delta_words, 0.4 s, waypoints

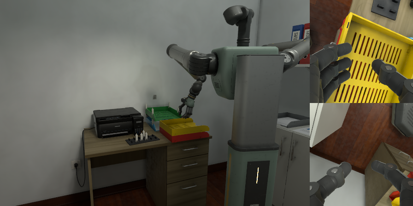R 856 200 1553, 1 100 1, -64 2 -77, 28, tips 0 -24 145, 23 102 129, 0 22 147, -23 97 134. L 207 379 1456, -42 90 7, -54 -31 79, 29, tips 0 25 145, 23 -22 147, 0 -22 147, -23 -23 147. Base. Camera 582, 0 19 98, 100 1 0

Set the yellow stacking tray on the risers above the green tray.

R right 6 down 2 near 1 tipaway 0 close 1t500500500i500500500m500500500r500505495 L right 6 up 2 near 1 tipaway 0t500500500i500500500r500499500 B500500500
